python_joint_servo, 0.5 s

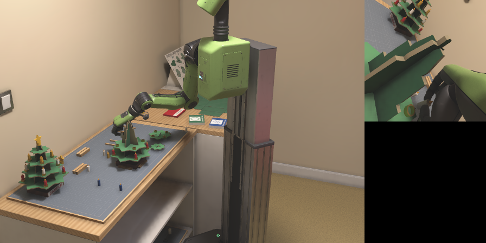R joints -13 31 125 -76 22, 409 -334 125, 1 -29 -96, 98 -17 6, 1, tips 18 34 106, 19 56 108, 6 44 64, -10 42 58. Torso joints 800. Base. Camera 924 1445 949, -40 -83 -38, -90 44 -1
arm.servo_j([-0.234, 0.536, 2.174, -1.323, 0.382])
arm.gripper.move(0.001)
arm.move_thumb(0.018, 0.034, 0.106)
arm.move_index(0.019, 0.056, 0.108)
arm.move_middle(0.006, 0.044, 0.064)
arm.move_ring(-0.010, 0.042, 0.058)
torso.move(0.800)
base.move(0.000, 0.000, 0.000)

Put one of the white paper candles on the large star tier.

arm.servo_j([-0.234, 0.537, 2.175, -1.323, 0.383])
arm.gripper.move(0.006)
arm.move_thumb(0.018, 0.030, 0.107)
arm.move_index(0.019, 0.060, 0.108)
arm.move_ring(-0.010, 0.041, 0.058)
